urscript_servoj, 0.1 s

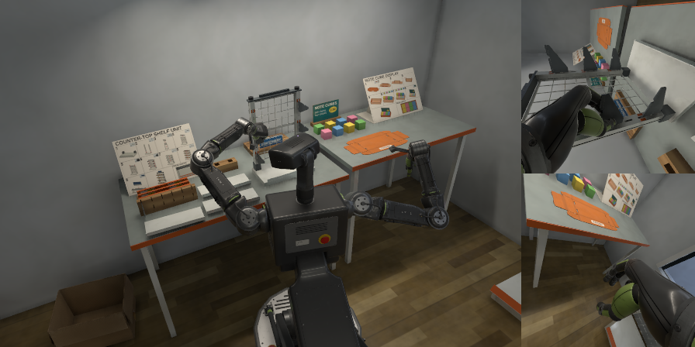R joints 143 113 -97 114 67 -99 21, 289 -581 867, 7 -5 -100, 86 -50 8, 42, tips 15 18 124, 24 75 125, 6 75 125, -10 40 66, -21 39 59. L joints 124 32 -106 82 103 -43 -42, 624 86 974, 69 14 -71, -18 98 2, 0, tips 15 -40 124, 23 -54 125, 6 -52 125, -10 -43 56, -22 -42 51. Torso joints 169. Base. Camera -1008 273 1798, 84 -10 -53, -16 -98 -7
servoj([2.4967, 1.9755, -1.6890, 1.9974, 1.1780, -1.7331, 0.3729]) # right
rq_move(143) # right
set_thumb([0.015, 0.018, 0.124]) # right
set_index([0.024, 0.075, 0.125]) # right
set_middle([0.006, 0.075, 0.125]) # right
set_ring([-0.010, 0.040, 0.066]) # right
set_little([-0.021, 0.039, 0.059]) # right
servoj([2.1669, 0.5510, -1.8485, 1.4353, 1.8011, -0.7589, -0.7280]) # left
rq_move(255) # left
set_thumb([0.015, -0.040, 0.124]) # left
set_index([0.023, -0.054, 0.125]) # left
set_middle([0.006, -0.052, 0.125]) # left
set_ring([-0.010, -0.043, 0.056]) # left
set_little([-0.022, -0.042, 0.051]) # left
set_torso([0.169])
set_base([0.000, 0.000, 0.0000])

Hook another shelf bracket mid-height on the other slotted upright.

servoj([2.4965, 1.9746, -1.6897, 1.9973, 1.1778, -1.7329, 0.3738]) # right
set_middle([0.006, 0.076, 0.125]) # right
set_little([-0.021, 0.040, 0.059]) # right
servoj([2.1513, 0.5547, -1.8387, 1.4260, 1.8084, -0.7561, -0.7671]) # left
set_thumb([0.015, -0.052, 0.120]) # left
set_index([0.023, -0.048, 0.123]) # left
set_middle([0.006, -0.046, 0.123]) # left
set_ring([-0.010, -0.042, 0.056]) # left
set_little([-0.021, -0.041, 0.051]) # left
set_base([0.000, 0.000, 0.0001])
